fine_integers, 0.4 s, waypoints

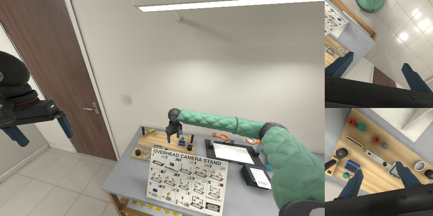R 673 -272 204, -1 -1 -100, -29 96 -1, 74. L 500 253 538, 0 0 -100, 0 100 0, 110. Base. Camera 150 -26 796, 83 -25 -50, -29 -96 0
67271,-27169,20431,4621,-30961,177,7441,49962,25323,53773,7,-31392,-31,11000,0,0,0

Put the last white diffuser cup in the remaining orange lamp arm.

71486,-12119,16197,1257,-31372,48,7441,49957,25493,53748,6,-31398,-14,11000,-5,-3,-1
